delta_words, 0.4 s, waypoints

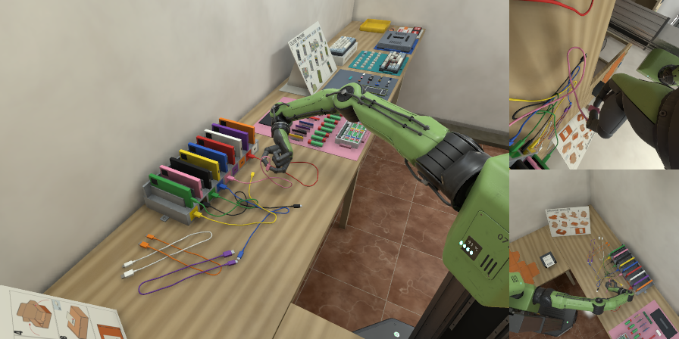R 24 664 829, -69 23 -69, 72 28 -63, 1, tips 19 36 106, 18 59 108, 6 45 62, -10 43 55. Base. Camera 789, -2 63 78, 100 2 0

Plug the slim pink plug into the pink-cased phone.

R left 49 up 3 near 45 tipaway 6 ccw 5 tipleft 25 close 1t500507496i501494497m500500500r500501500 B500500500
